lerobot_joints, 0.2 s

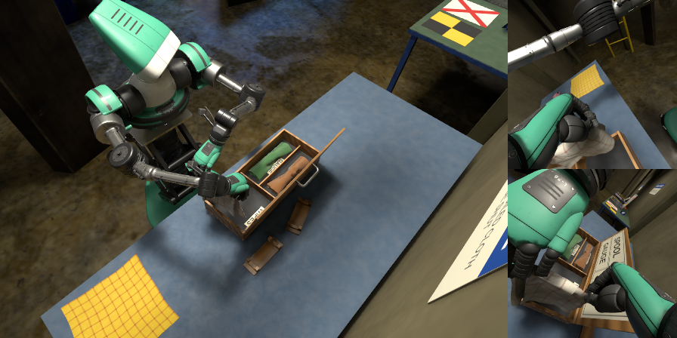R joints 103 16 -71 41 112 -92 -61, 614 -68 1091, -1 0 -100, -2 100 0, 0, tips 17 42 125, 22 53 126, 5 45 124, -12 47 121, -28 49 109. L joints 88 16 -57 88 92 -85 -16, 465 -77 1091, -4 -1 -100, -8 100 0, 0, tips 12 -59 117, 20 -51 122, 3 -65 124, -12 -58 121, -27 -60 109. Torso joints 238. Base. Camera 1064 -425 2069, -40 40 -82, 69 73 2
{"right_j1.pos": 103.1, "right_j2.pos": 15.9, "right_j3.pos": -70.7, "right_j4.pos": 41.0, "right_j5.pos": 111.5, "right_j6.pos": -91.6, "right_j7.pos": -61.0, "right_grip.pos": 0, "right_thumb_x.pos": 17.0, "right_thumb_y.pos": 42.2, "right_thumb_z.pos": 124.8, "right_index_x.pos": 21.8, "right_index_y.pos": 52.7, "right_index_z.pos": 126.4, "right_middle_x.pos": 4.6, "right_middle_y.pos": 44.8, "right_middle_z.pos": 123.6, "right_ring_x.pos": -12.1, "right_ring_y.pos": 47.3, "right_ring_z.pos": 121.4, "right_little_x.pos": -27.6, "right_little_y.pos": 49.2, "right_little_z.pos": 109.4, "left_j1.pos": 88.5, "left_j2.pos": 16.4, "left_j3.pos": -56.6, "left_j4.pos": 87.7, "left_j5.pos": 92.1, "left_j6.pos": -85.0, "left_j7.pos": -15.7, "left_grip.pos": 0, "left_thumb_x.pos": 11.6, "left_thumb_y.pos": -59.0, "left_thumb_z.pos": 117.2, "left_index_x.pos": 20.4, "left_index_y.pos": -50.6, "left_index_z.pos": 121.9, "left_middle_x.pos": 2.8, "left_middle_y.pos": -65.3, "left_middle_z.pos": 124.3, "left_ring_x.pos": -12.4, "left_ring_y.pos": -57.8, "left_ring_z.pos": 121.2, "left_little_x.pos": -27.4, "left_little_y.pos": -60.0, "left_little_z.pos": 109.2, "t1.pos": 238.0, "forward.pos": 0.0, "left.pos": 0.0, "turn_left.pos": 0.0}

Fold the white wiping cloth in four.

{"right_j1.pos": 103.6, "right_j2.pos": 14.6, "right_j3.pos": -70.4, "right_j4.pos": 35.4, "right_j5.pos": 111.2, "right_j6.pos": -93.8, "right_j7.pos": -65.4, "right_grip.pos": 0, "right_thumb_x.pos": 21.1, "right_thumb_y.pos": 82.1, "right_thumb_z.pos": 101.1, "right_index_x.pos": 18.3, "right_index_y.pos": 26.8, "right_index_z.pos": 113.7, "right_middle_x.pos": 4.8, "right_middle_y.pos": 37.5, "right_middle_z.pos": 118.4, "right_ring_x.pos": -12.1, "right_ring_y.pos": 47.3, "right_ring_z.pos": 121.4, "right_little_x.pos": -27.0, "right_little_y.pos": 49.4, "right_little_z.pos": 109.3, "left_j1.pos": 89.4, "left_j2.pos": 13.2, "left_j3.pos": -57.6, "left_j4.pos": 84.1, "left_j5.pos": 90.6, "left_j6.pos": -84.1, "left_j7.pos": -15.5, "left_grip.pos": 0, "left_thumb_x.pos": 19.7, "left_thumb_y.pos": -77.3, "left_thumb_z.pos": 105.0, "left_index_x.pos": 19.8, "left_index_y.pos": -40.3, "left_index_z.pos": 116.9, "left_middle_x.pos": 3.9, "left_middle_y.pos": -56.1, "left_middle_z.pos": 121.1, "left_ring_x.pos": -12.5, "left_ring_y.pos": -58.2, "left_ring_z.pos": 121.2, "left_little_x.pos": -27.4, "left_little_y.pos": -59.9, "left_little_z.pos": 109.2, "t1.pos": 238.0, "forward.pos": 0.0, "left.pos": 0.0, "turn_left.pos": 0.0}
